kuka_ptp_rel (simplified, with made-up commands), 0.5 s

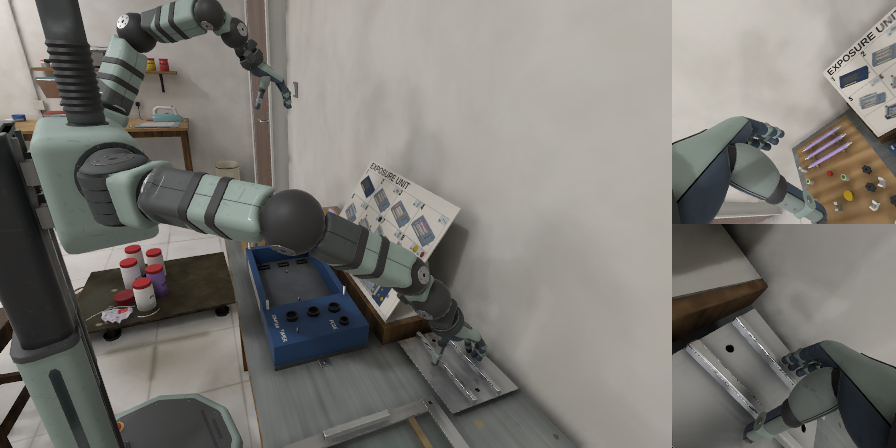R joints 95 58 40 56 16 -8 -58, 570 -557 834, 0 -1 -100, 97 -26 1, 79, tips 13 -7 104, 18 85 106, 3 85 105, -10 86 102. L joints 153 19 63 88 73 -25 -23, 507 110 1267, 0 0 -100, -100 0 0, 81, tips 13 10 103, 18 -89 104, 3 -89 105, -11 -90 102. Torso joints 752. Base. Camera 33 -839 1376, 55 73 -42, 81 -59 4

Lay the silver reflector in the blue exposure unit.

R: PTP_REL {A1 -0.22, A2 -0.01, A3 0.00, A4 -0.14, A5 -0.20, A6 -0.05, A7 0.04}
R: GRIP(67.7)
R: SET_thumb({thumb_x 0.0, thumb_y 6.5, thumb_z -0.1})
R: SET_index({index_x 0.0, index_y -2.9, index_z 0.0})
R: SET_middle({middle_x 0.1, middle_y -6.9, middle_z 0.0})
R: SET_ring({ring_x 0.1, ring_y -6.4, ring_z 0.0})
